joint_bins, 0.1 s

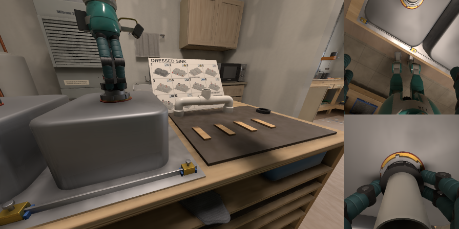R joints 107 64 -79 100 -76 89 72, 482 -178 171, 1 0 -100, -97 24 -1, 46, tips 0 -32 145, 12 31 146, -12 30 146. L joints 122 46 -66 77 -68 111 -25, 469 72 349, 0 0 -100, 0 -100 0, 126, tips 0 75 145, 12 -74 147, -12 -74 147. Torso joints 466. Base. Head -46 20. Camera 173 -67 195, 65 -67 -34, -72 -70 0

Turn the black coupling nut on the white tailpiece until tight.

127 127 130 127 126 130 108 63 128 128 128 128 128 128 128 128 128 128 128 128 127 128 128 127 255 128 128 128 128 128 128 128 128 128 128 128 128 128 128 128
